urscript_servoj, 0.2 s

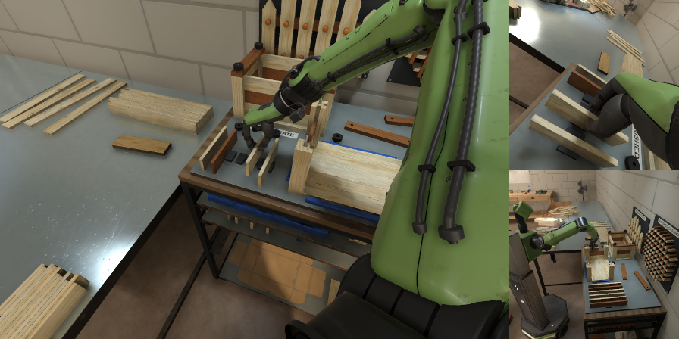R joints -39 130 99 21 106, 520 -341 923, -2 4 -100, 82 57 1, 5, tips 15 36 124, 24 56 126, 6 57 125, -10 42 56. Torso joints 608. Base. Head -35 47. Camera 115 -46 1363, 56 -39 -73, -58 -82 0
servoj([-0.6792, 2.2640, 1.7219, 0.3617, 1.8479])
rq_move(242)
set_thumb([0.015, 0.036, 0.124])
set_index([0.024, 0.056, 0.126])
set_middle([0.006, 0.057, 0.125])
set_ring([-0.010, 0.042, 0.056])
set_torso([0.608])
set_base([0.000, 0.000, 0.0000])
set_head([-0.6135, 0.8189])

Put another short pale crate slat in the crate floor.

servoj([-0.6252, 2.2722, 1.6320, 0.5606, 1.8303])
rq_move(255)
set_thumb([0.017, 0.048, 0.120])
set_index([0.022, 0.050, 0.123])
set_middle([0.006, 0.051, 0.123])
set_base([0.000, 0.000, -0.0001])
